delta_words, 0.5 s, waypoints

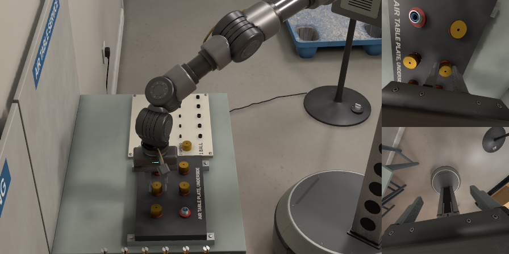R 426 851 1985, 0 100 0, 60 0 80, 110. L -84 1171 1201, 0 100 0, -100 0 -6, 28. Camera 2088, 0 63 78, 100 -1 0

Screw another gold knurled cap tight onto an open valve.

R right 1 L right 1 ccw 47 open 15
